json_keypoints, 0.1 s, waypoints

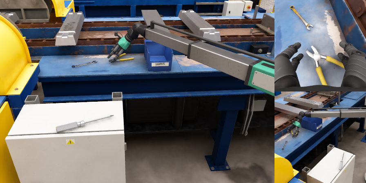R 836 -936 992, 66 -13 -74, -19 -98 0, 105, tips 18 -61 147, 18 61 147, -18 61 147, -18 -61 147. Camera 802 620 1644, -7 -85 -52, -100 8 0
{"arm": {"points": [757.1, -920.5, 1081.3, 847.8, -874.4, 992.0, 824.1, -997.4, 992.2], "thumb": [18.4, -60.7, 146.8], "index": [18.4, 60.6, 147.0], "middle": [-18.4, 60.8, 146.8], "ring": [-18.4, -60.7, 146.9]}}

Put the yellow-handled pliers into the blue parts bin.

{"arm": {"points": [757.1, -920.5, 1076.3, 847.8, -874.2, 987.0, 824.0, -997.6, 987.3], "thumb": [18.4, -61.5, 146.6], "index": [18.4, 60.9, 146.9], "middle": [-18.4, 60.5, 146.7], "ring": [-18.4, -61.1, 146.9]}}
